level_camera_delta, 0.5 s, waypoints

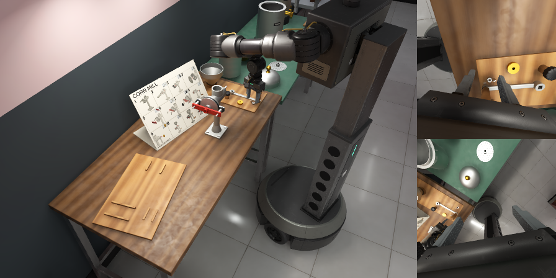R 516 713 1740, 0 100 0, 94 0 35, 110. L 235 1078 1434, 0 100 0, -68 0 73, 50. Base. Camera 1155, 0 69 72, 100 1 0

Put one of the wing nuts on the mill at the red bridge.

R500500500 L514490538500445500500
